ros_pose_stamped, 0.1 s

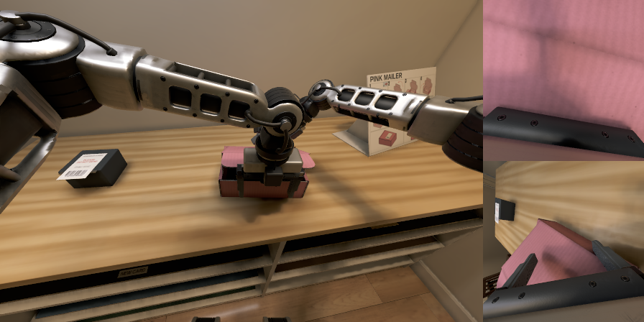R 570 -79 104, 2 67 -74, 54 -63 -55, 106. L 378 -60 89, 5 0 -100, -1 -100 0, 110. Base. Head 0 40. Camera 124 0 402, 76 0 -64, 0 -100 0
right_pose: {position: {x: 0.5699, y: -0.0790, z: 0.1039}, orientation: {x: -0.897, y: -0.260, z: -0.110, w: 0.341}}
right_gripper: {position: 0.1061}
left_pose: {position: {x: 0.3780, y: -0.0600, z: 0.0892}, orientation: {x: 1.000, y: -0.005, z: 0.025, w: 0.000}}
left_gripper: {position: 0.1095}
base: {forward: 0.0000, left: 0.0000, turn_left: 0.000}
head: {pan: 0.001, tilt: 0.701}

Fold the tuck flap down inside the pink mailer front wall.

right_pose: {position: {x: 0.5657, y: -0.0767, z: 0.1037}, orientation: {x: -0.897, y: -0.257, z: -0.101, w: 0.346}}
right_gripper: {position: 0.1047}
left_pose: {position: {x: 0.3852, y: -0.0600, z: 0.0732}, orientation: {x: 1.000, y: 0.002, z: 0.018, w: 0.000}}
left_gripper: {position: 0.1096}
base: {forward: 0.0001, left: 0.0000, turn_left: 0.000}
